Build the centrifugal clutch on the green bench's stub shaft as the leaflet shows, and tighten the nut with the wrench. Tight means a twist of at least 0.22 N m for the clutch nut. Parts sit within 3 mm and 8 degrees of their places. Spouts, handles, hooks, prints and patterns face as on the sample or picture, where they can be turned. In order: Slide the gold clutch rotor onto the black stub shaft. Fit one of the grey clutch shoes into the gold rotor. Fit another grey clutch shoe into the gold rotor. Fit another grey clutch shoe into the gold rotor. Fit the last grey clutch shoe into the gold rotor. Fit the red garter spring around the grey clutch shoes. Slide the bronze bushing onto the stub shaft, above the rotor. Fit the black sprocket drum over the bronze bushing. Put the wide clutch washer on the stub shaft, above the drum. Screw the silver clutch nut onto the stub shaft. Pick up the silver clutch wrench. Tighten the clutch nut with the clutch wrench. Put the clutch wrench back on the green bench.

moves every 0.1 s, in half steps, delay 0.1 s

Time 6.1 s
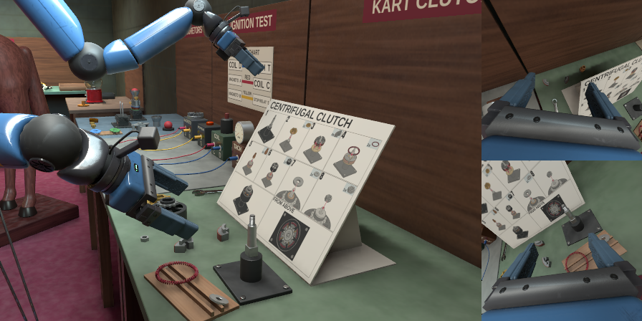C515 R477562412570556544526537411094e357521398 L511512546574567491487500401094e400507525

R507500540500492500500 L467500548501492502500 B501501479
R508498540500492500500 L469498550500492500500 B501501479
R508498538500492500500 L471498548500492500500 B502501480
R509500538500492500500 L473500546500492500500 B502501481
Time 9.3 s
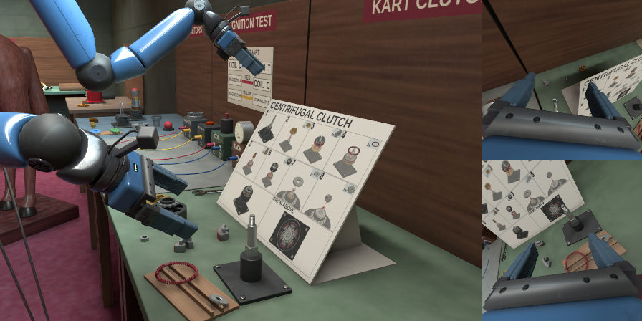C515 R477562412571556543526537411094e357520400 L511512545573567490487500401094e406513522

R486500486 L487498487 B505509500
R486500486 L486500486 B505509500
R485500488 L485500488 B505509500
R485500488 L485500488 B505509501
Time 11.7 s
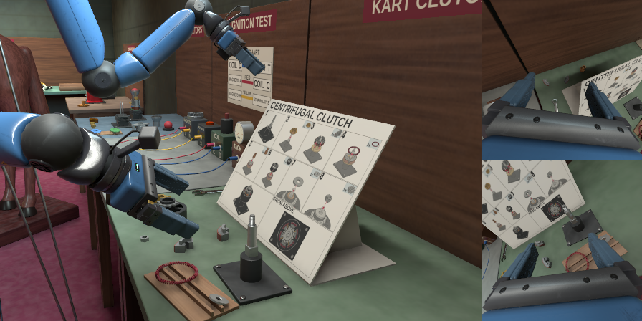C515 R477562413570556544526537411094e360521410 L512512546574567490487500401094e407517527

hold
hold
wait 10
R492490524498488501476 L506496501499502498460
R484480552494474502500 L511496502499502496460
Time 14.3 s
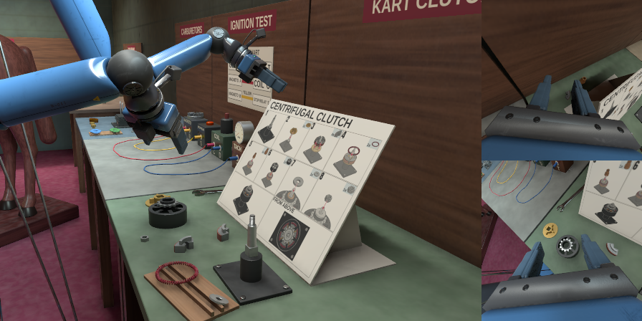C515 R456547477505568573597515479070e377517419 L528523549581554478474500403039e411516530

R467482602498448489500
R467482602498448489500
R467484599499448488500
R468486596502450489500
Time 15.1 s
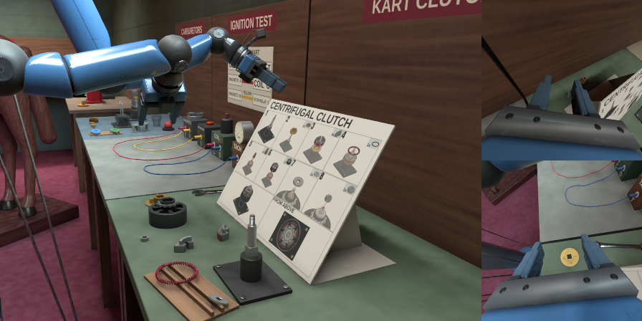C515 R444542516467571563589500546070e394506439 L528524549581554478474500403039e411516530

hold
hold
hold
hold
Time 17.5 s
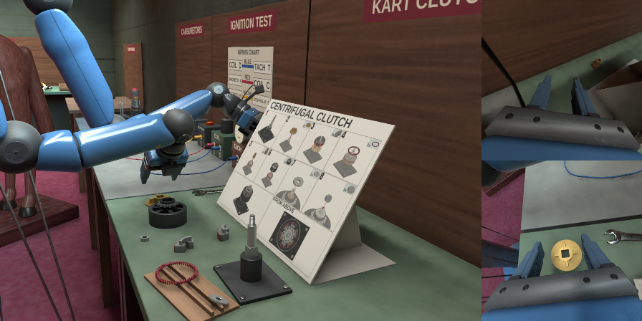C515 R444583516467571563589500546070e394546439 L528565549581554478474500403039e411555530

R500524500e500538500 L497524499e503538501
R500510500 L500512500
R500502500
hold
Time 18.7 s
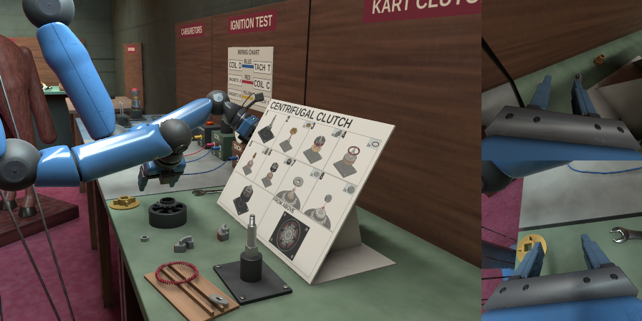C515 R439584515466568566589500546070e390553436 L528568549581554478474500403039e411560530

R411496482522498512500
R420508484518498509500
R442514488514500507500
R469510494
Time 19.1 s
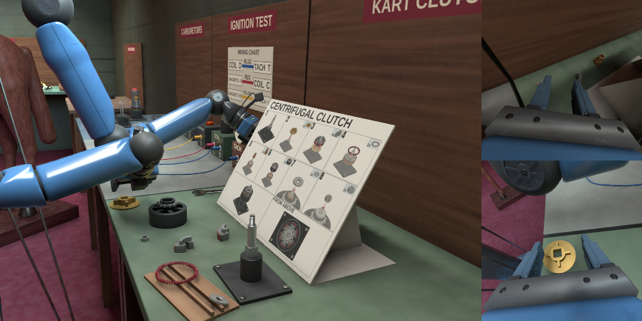C515 R423585512462556574589499546070e376561428 L528568549581554478474500403039e411560530

hold
hold
R500500500501500502500
hold
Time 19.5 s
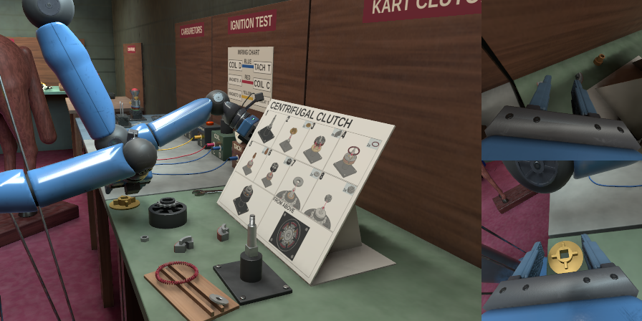C515 R422586511462554575589500546070e375561428 L528568549581554478474500403039e411560530

hold
R498512501
R498524504
R499528503
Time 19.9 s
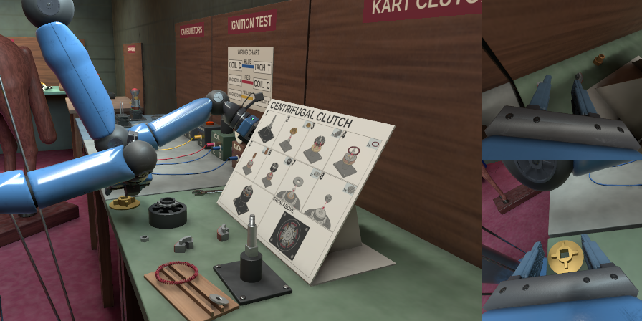C515 R421588512461554575589500546070e375561428 L528568549581554478474500403039e411560530

R500526500
R500520500
R499516498
hold
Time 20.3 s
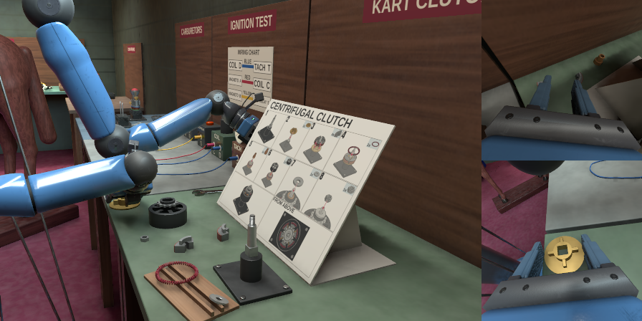C515 R421593512461554575589500546070e375561428 L528568549581554478474500403039e411560530

R500502500
hold
hold
R500500500500498500482
hold
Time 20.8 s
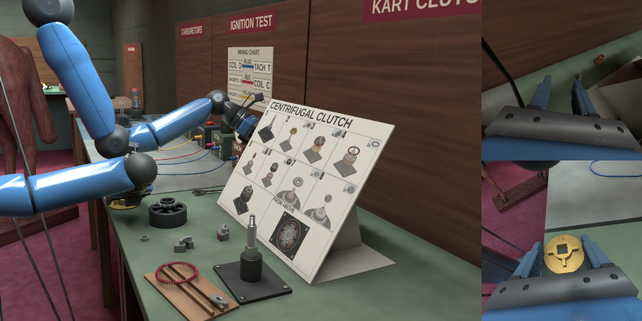C515 R421593512461554574589500547070e375561428 L528568549581554478474500403039e411560530

hold
hold
hold
hold
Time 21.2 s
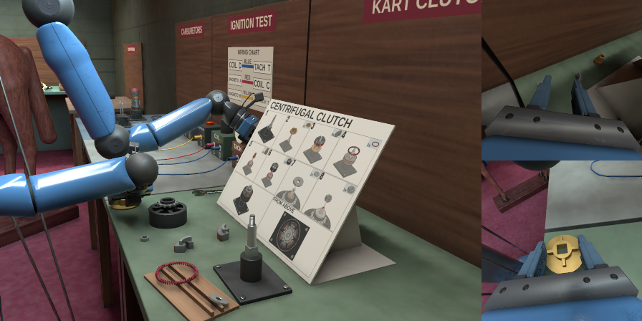C515 R422593512461554574588500547056e375561428 L528568549581554478474500403039e411560530

R500496500
R500484500
R502472499498500497494
R513466498496496491500
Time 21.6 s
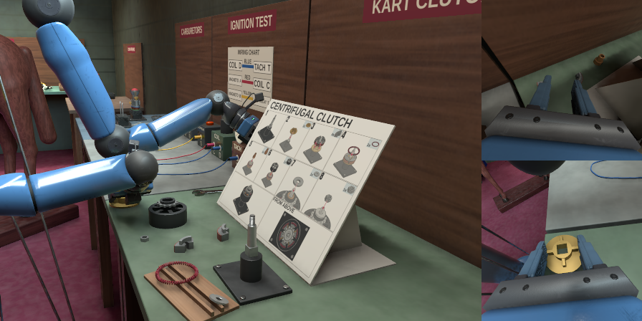C515 R422590512461555574588499547056e375561428 L528568549581554478474500403039e411560530

R527464497496490483500
R544470494497484473500
R558482493494480466500
R568484490493474461500
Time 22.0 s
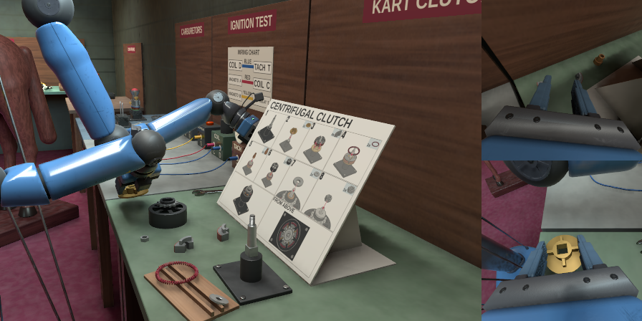C515 R431585511465565567581485557056e383558432 L528568549581554478474500403039e411560530

R574484489493470457500
R583484488490466453500
R588484484489462452500
R593482481488456453500
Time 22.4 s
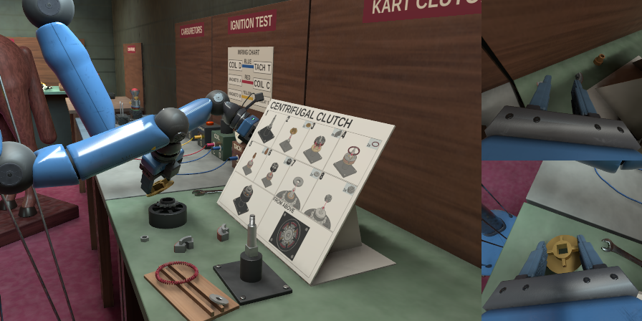C515 R449582508474580555555465576056e395550438 L528568549581554478474500403039e411560530

R594482478483452453500
R594480475482450455500
R590480473480448456500
R585478469477446458500
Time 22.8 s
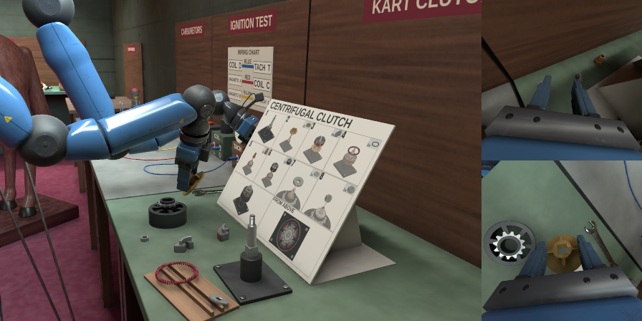C515 R470578502486593535509466594056e408538444 L528568549581554478474500403039e411560530

R581478467474446462500
R574478463473446467500
R567480460469444472500
R559480456469444475500
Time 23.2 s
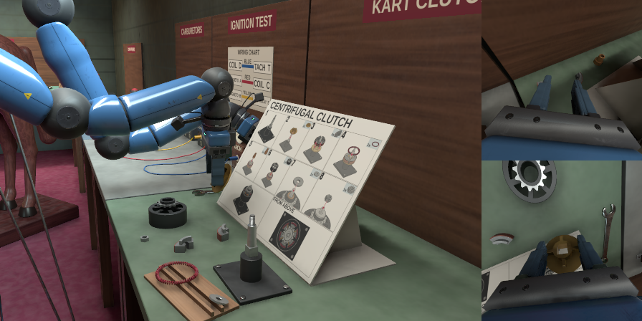C515 R486574494500599512463489592056e416526449 L528568549581554478474500403039e411560530

R554478454467446476500
R547478447463446481500
R539478443459446486500
R534476439458446492500
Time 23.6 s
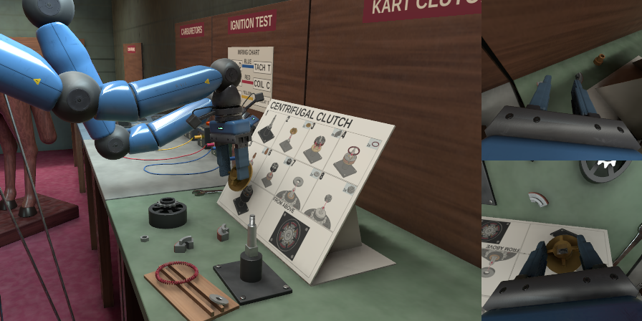C515 R497569483514598487429519568056e419520452 L528568549581554478474500403039e411560530

R526478435458446495500
R517476428455446497500
R511476423451448502500
R504476420450452507500
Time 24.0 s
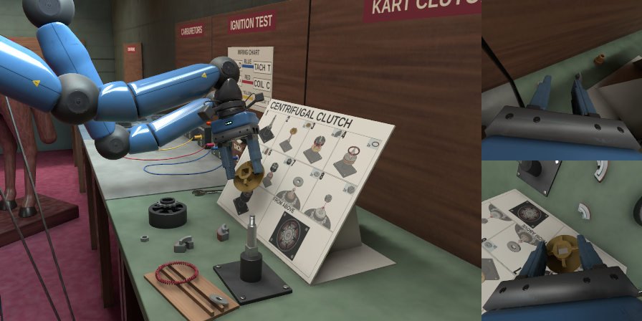C515 R502564467525589463410536525056e418523451 L528568549581554478474500403039e411560530

R496476418447454511500
R492478419450458515500
R488480421451464516500
R485480423455470518500
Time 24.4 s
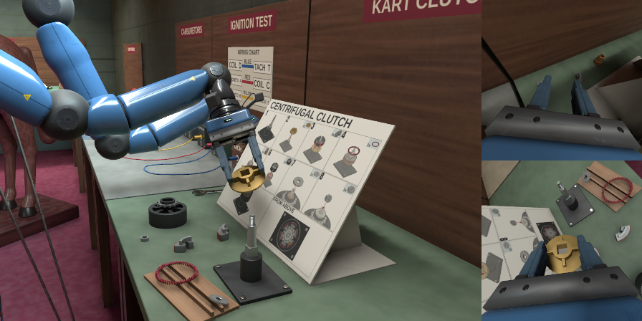C515 R501559450532574441405527482056e413532447 L528568549581554478474500403039e411560530

R482482430457474519500
R482486437462480518500
R486492447465484516500
R489498459475490512500
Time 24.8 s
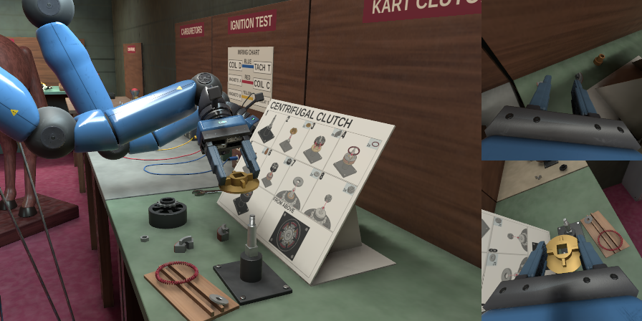C515 R498556436534559427408506462056e408538443 L528568549581554478474500403039e411560530

R492502474483494507500
R495502489
R498500497
R498500501500500500500
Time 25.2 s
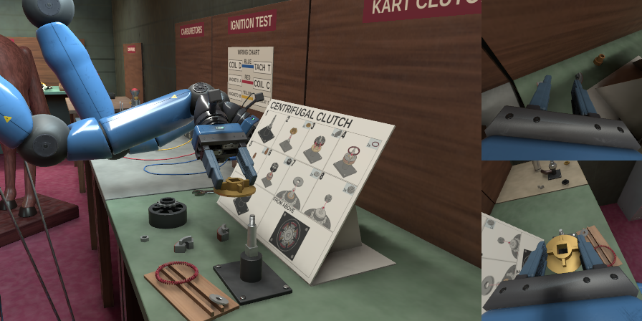C515 R497556432534554423409500459056e407540442 L528568549581554478474500403039e411560530

hold
hold
R500498500
R503498491
R511500476
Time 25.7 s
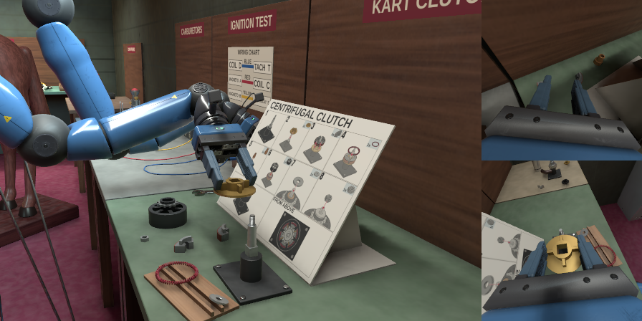C515 R497557431534554423409500459056e407540441 L528568549581554478474500403039e411560530

R519502461
R524502450500498500500
R525502447
R522504457
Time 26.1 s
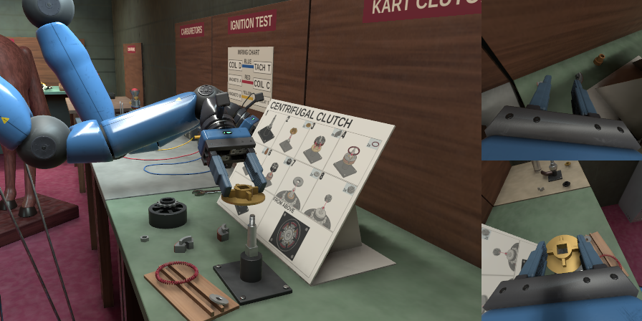C515 R502558421534555424409499459056e409540437 L528568549581554478474500403039e411560530

R515508468
R508514480
R503526491
R502540496
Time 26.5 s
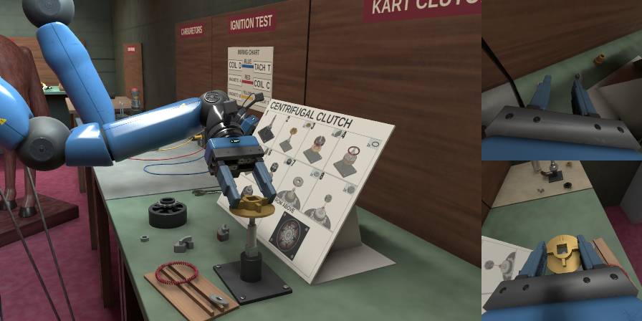C515 R505561416535554424409499459056e410541434 L528568549581554478474500403039e411560530

R501548497
R499548498
R498542501
R498532501
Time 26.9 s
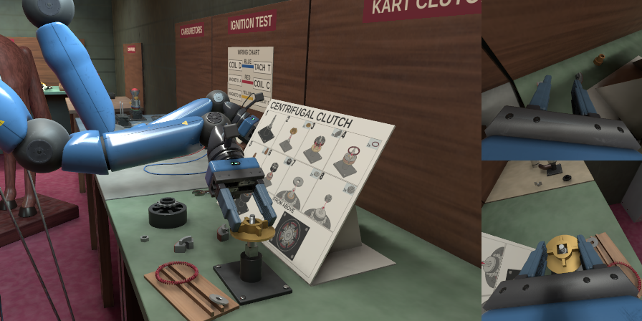C515 R505572416534554423409499459056e409541434 L528568549581554478474500403039e411560530

R498518501
hold
hold
hold
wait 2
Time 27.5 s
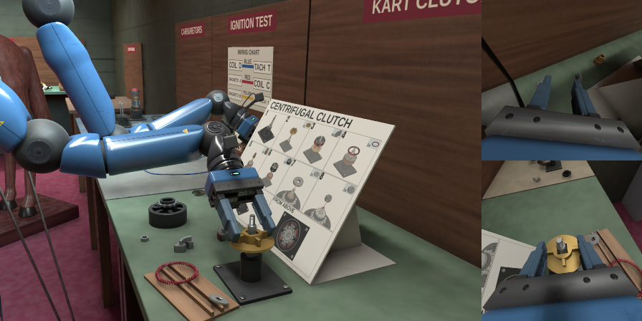C515 R505575416535554424409499458056e409541434 L528568549581554478474500403039e411560530

R500496500
hold
hold
R498498501
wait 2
R498502501
R498506501
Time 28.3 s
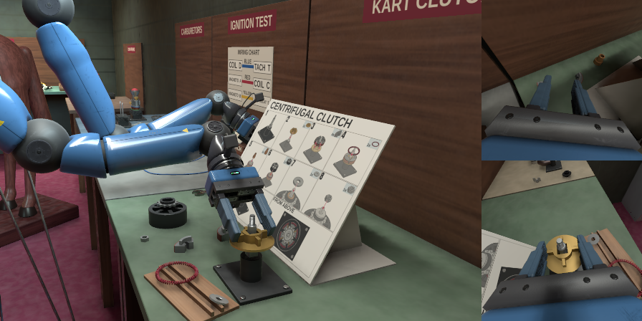C515 R505575416535554424409499459056e409541434 L528568549581554478474500403039e411560530

R498508501
R498506501
R500506500
R500508500
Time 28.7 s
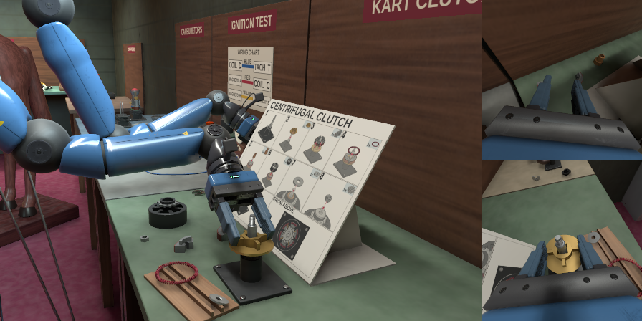C515 R505577416535554423409499459056e409541434 L528568549581554478474500403039e411560530

R498508501
R498508501
R500508500
R500508500
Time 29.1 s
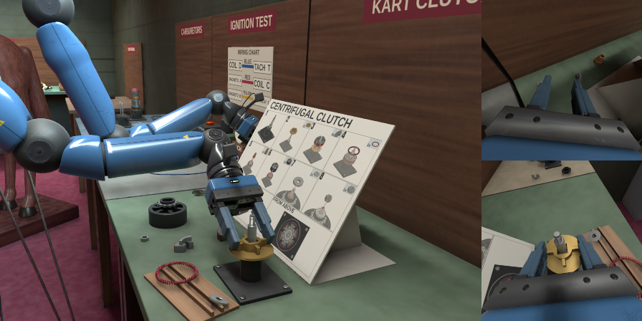C515 R505579416535554424409500458056e409541434 L528568549581554478474500403039e411560530

R497506499
R497506499
hold
R500500500
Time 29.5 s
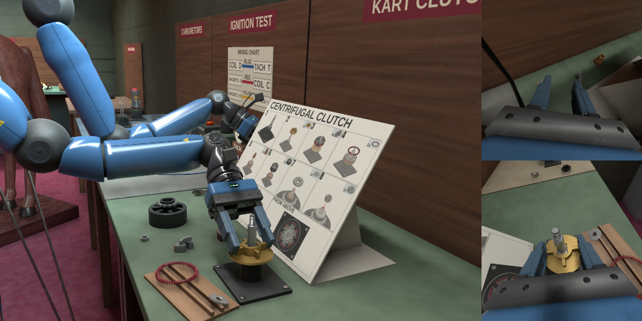C515 R504581416535554424409500458056e409541434 L528568549581554478474500403039e411560530

hold
hold
R498498501500500500514
hold
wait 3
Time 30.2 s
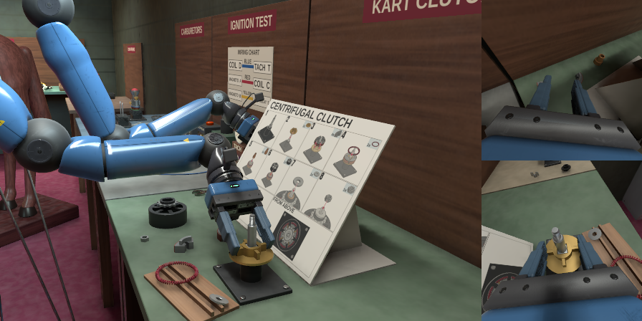C515 R504581416535555424409499459065e409541434 L528568549581554478474500403039e411560530

hold
R500498500
R500486500
R495472503501498502500
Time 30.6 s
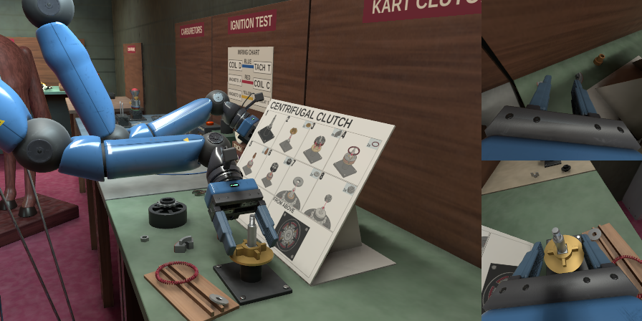C515 R505579416535554424409500458070e409541434 L528568549581554478474500403039e411560530

R480468516503492501500
R463470532503486501500
R446486548501480502500
R433502562501474502500
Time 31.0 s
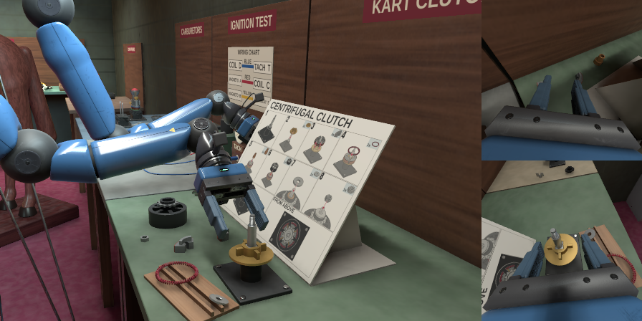C515 R497574423542556429414500449070e399549434 L528568549581554478474500403039e411560530

R426514566504472502500
R427520568504472502500
R427526568502472503500
R431530563502474503500
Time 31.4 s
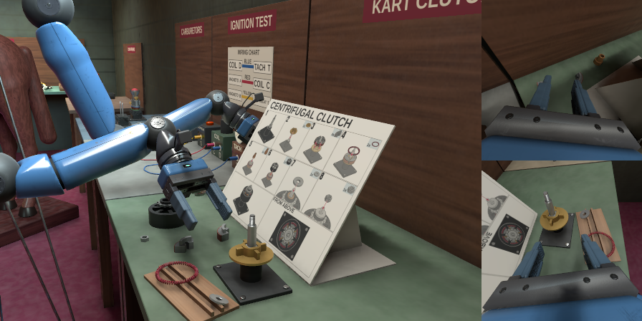C515 R481578438555559441427500432070e381558432 L528568549581554478474500403039e411560530

R445528551504478502500
R460524537501484502500
R479516519500490500500
hold
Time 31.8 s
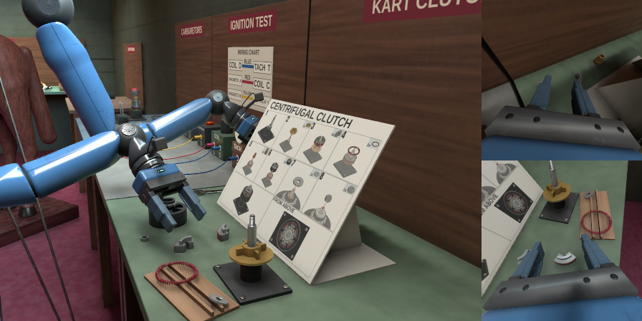C515 R472583446562560449436500423070e372562429 L528568549581554478474500403039e411560530

hold
hold
hold
hold
R500512500500502500476
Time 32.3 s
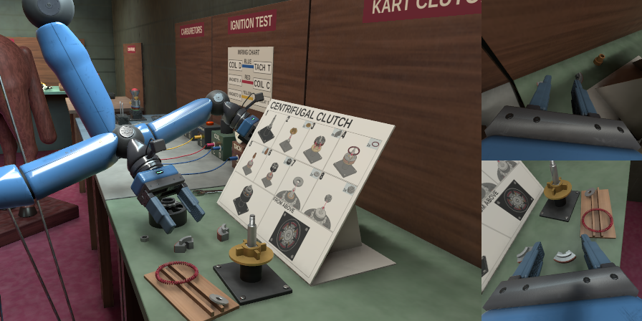C515 R472583446562560449437500423070e372562429 L528568549581554478474500403039e411560530

R501524502
R501526502
R501524502
R500520500501500502500
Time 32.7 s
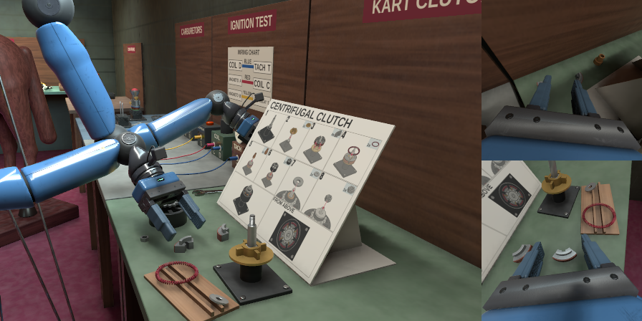C515 R472588447561560449436500423056e372562429 L528568549581554478474500403039e411560530

R500516500
R500508500
hold
hold
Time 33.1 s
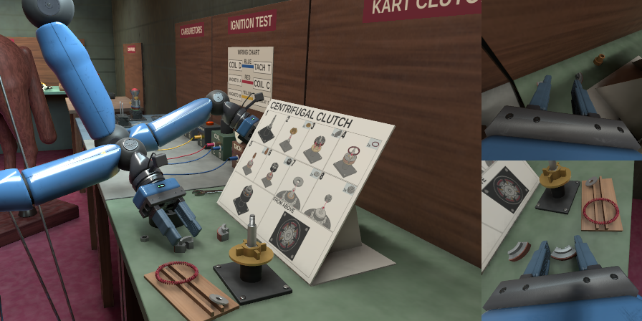C515 R472591447561561449436500423046e372562429 L528568549581554478474500403039e411560530

R500500500500500500483
hold
hold
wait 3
R499490498 L502498496
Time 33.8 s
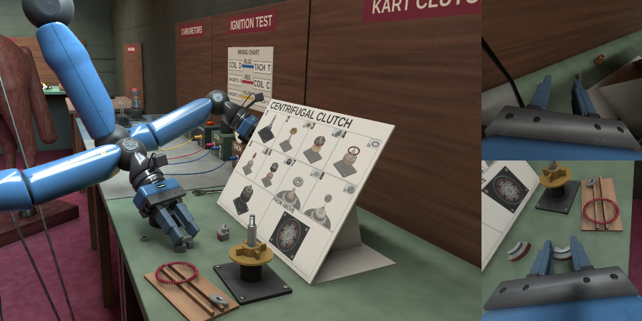C515 R472591447561561449436500423033e372562429 L528568549581554478474500403039e411560530

R501474497500502500494 L509496489
R511456491500506500500 L522506476500502500500
R528442477500514500500 L539522457500506500500
R547438462500522500500 L550538442501508502500
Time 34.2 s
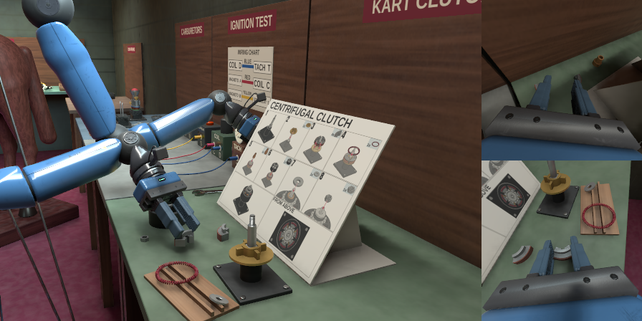C515 R474584445559561447433500425033e376560431 L532569545581554477473500404039e414559529

R565442449499530498500 L554548437501508502500
R575448440499532498500 L553552438501506502500
R576454437500532500500 L546554443
R571466441500530500500 L535548455501500502500
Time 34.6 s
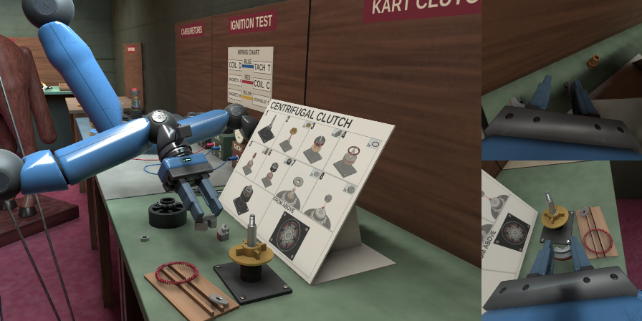C515 R489572433546560435418500442033e395551435 L544580532579556474468500405039e421556526

R565482447500528500500 L522540468502498503500
R548500461500520500500 L511524483
R525516481500510500500 L503510493
R508520494
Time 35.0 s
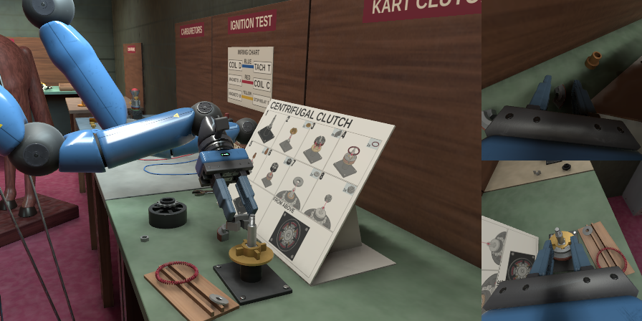C515 R501570423533560427409499458033e408541436 L548587526578557475469500405039e424555525

hold
hold
hold
hold
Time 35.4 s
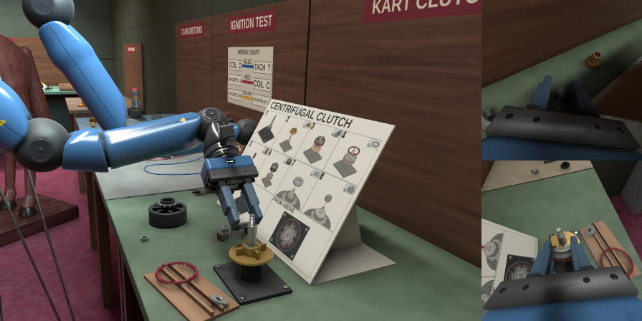C515 R502572422533560427409499459033e408541436 L548587526578557475469500405039e424555525

hold
hold
R500504500502502499500
R501508502504502499500
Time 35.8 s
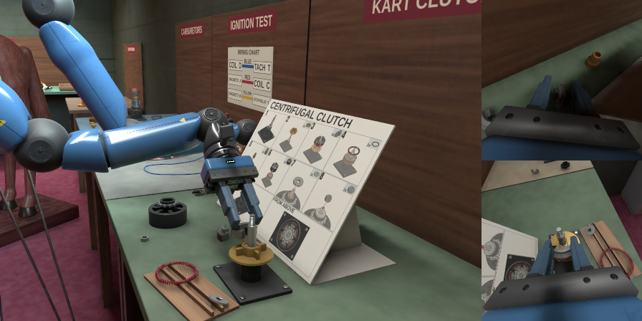C515 R502572422532561427409500459033e408541436 L548587526578557475469500405039e424555525

R500508500
R494506499503500501500
R493506497
R498506501
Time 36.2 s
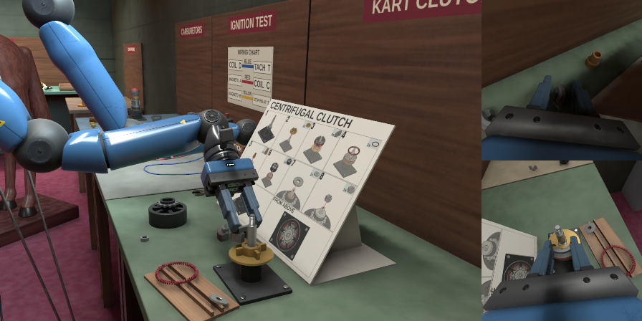C515 R501574422532562429409501459033e408542435 L548587526578557475469500405039e424555525

R503506501
R502508499
R501510497500498500500
R501510497
